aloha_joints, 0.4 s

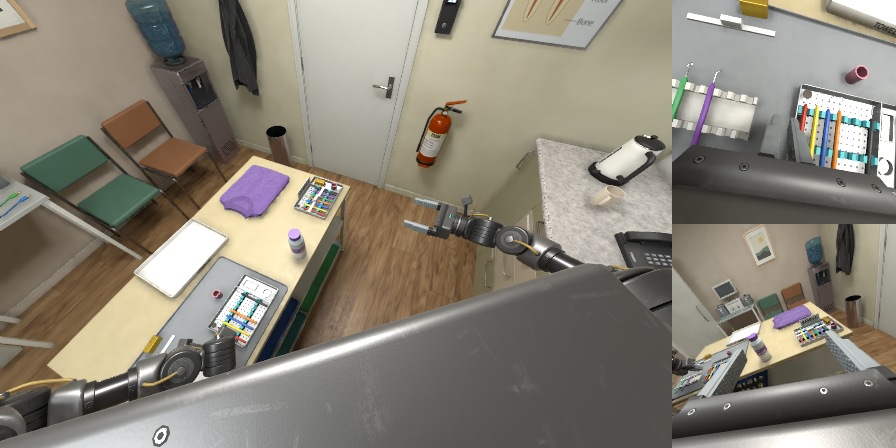R joints -10 57 -16 94 -14 31 -131, 478 -377 298, 69 71 -15, 70 -70 -14, 110. L joints 23 44 -92 106 -4 -86 -38, 304 331 70, 34 41 -85, 78 -63 0, 12. Torso joints 933. Base. Camera 118 -18 881, 54 -15 -83, -26 -96 0
[0.401, 0.776, -1.611, 1.853, -0.078, -1.500, -0.657, 0.11, -0.172, 0.999, -0.274, 1.646, -0.246, 0.544, -2.284, 1.00, 0.933, 0.000, 0.000, 0.000]

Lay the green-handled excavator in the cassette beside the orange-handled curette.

[0.648, 0.881, -2.185, 1.923, 0.099, -1.356, -0.427, 0.11, -0.172, 0.999, -0.274, 1.646, -0.247, 0.543, -2.284, 1.00, 0.933, 0.000, 0.000, 0.000]
